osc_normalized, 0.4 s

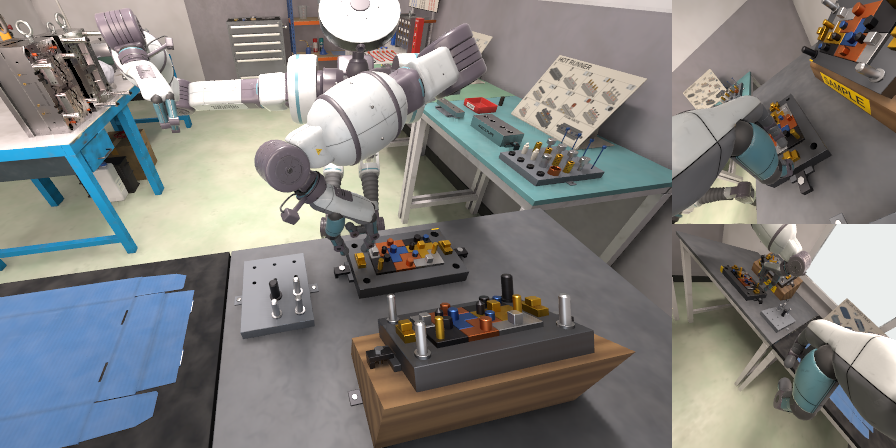R 481 -515 247, 1 0 -100, 82 57 0, 10, tips 24 37 133, 26 80 136, 9 54 93. L 787 -30 101, -5 8 -100, 18 -98 -9, 12, tips 21 -35 153, 23 -81 155, 8 -54 92. Base. Camera 1270 -65 573, -77 -1 -64, 0 100 -1

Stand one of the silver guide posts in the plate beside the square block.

[0.000, 0.000, 0.000, 0.000, 0.000, 0.000, 0.84, 0.000, 0.000, 0.000, 0.000, 0.000, 0.000, 0.000, 0.000, 0.000, 0.206, -0.216, 0.056, -0.028, -0.021, -0.441, 0.80, 0.000, 0.000, 0.000, 0.000, 0.000, 0.000, 0.000, 0.000, 0.000, 0.000, 0.000, 0.000]
